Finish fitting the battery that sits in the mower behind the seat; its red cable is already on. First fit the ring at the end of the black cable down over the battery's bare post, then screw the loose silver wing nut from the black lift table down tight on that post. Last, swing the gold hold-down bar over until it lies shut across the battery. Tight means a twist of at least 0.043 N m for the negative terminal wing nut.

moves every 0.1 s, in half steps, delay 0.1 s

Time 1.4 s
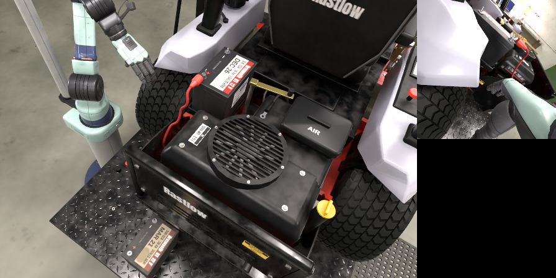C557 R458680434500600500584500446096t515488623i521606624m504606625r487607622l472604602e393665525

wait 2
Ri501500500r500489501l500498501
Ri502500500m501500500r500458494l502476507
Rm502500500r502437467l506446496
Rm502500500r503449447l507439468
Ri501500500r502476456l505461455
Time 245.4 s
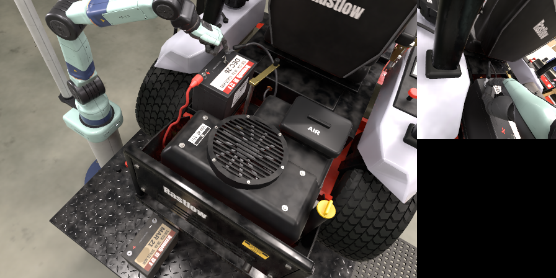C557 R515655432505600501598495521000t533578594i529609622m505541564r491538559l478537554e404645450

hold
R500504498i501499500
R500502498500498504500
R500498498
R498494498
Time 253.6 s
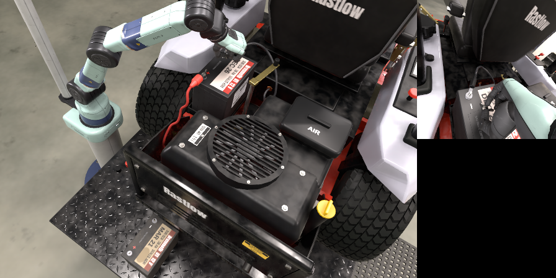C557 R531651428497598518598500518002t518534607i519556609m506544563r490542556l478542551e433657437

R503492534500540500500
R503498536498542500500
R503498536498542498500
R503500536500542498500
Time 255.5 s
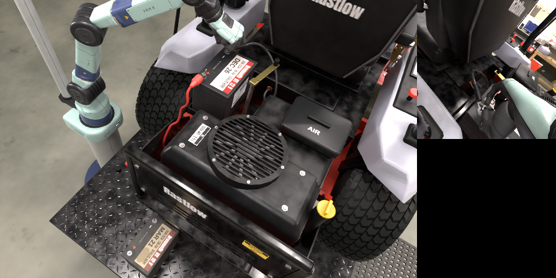C557 R532652439504599516597500475002t518534607i520556609m506545563r490542556l478542551e420648450

R500504500
R500504500
R500504502
R500504500
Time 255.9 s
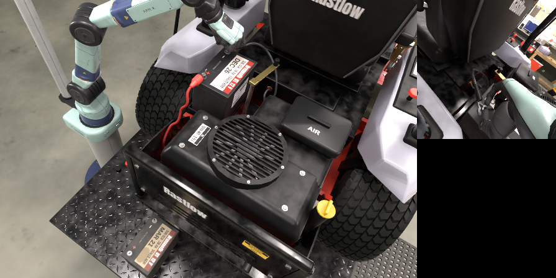C557 R532653439504599516597500475002t518534607i520556608m506545563r490542556l478542551e420648450

R500506500
R500500500
hold
hold
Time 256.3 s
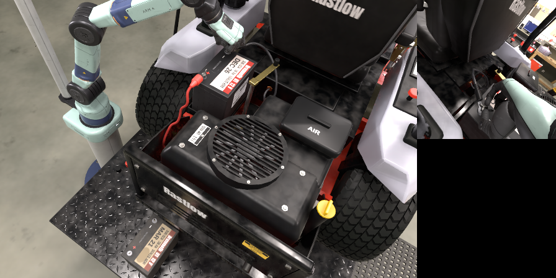C557 R532653439504599516597500475002t518533607i520556608m506545563r490542556l478542551e420648450

hold
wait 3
R502502502500502498500
hold
R502504502
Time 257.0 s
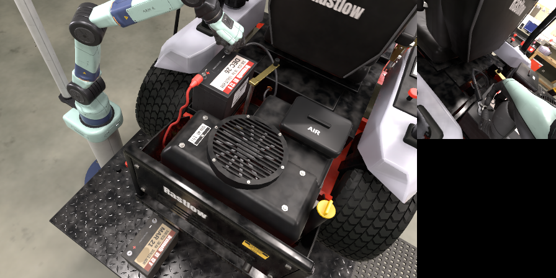C557 R532653439505599516597500474002t518533607i520556608m506545563r490542556l478542551e419648450

hold
R502502504
hold
R500502504t502508496i500494497r500501499
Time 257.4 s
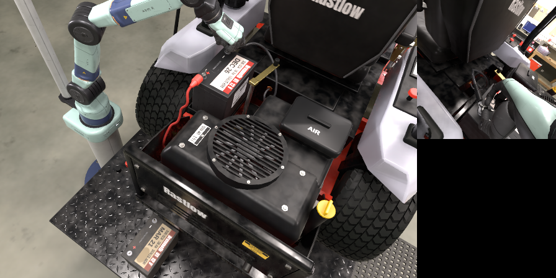C557 R532653439505599516596499474002t518533607i520556608m506545563r490542556l478542551e419648450

R498502502
R496500500
R496502498
R496502496
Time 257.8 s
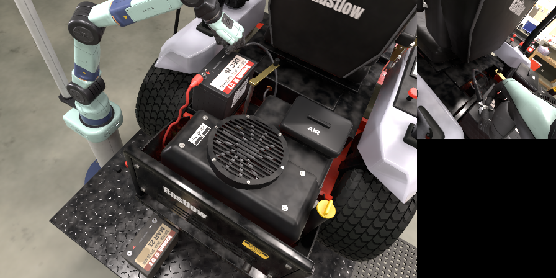C557 R532653440505599516597499474002t519534607i519557608m506545563r490543556l478542551e419648450

R498502496
R501502494
R502502496
R504502496
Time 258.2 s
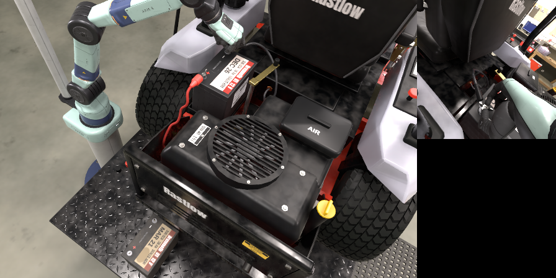C557 R532653439505599517597499474002t519534607i519557608m506545563r490543556l478542551e419648450

R502502498
R500502500
hold
hold
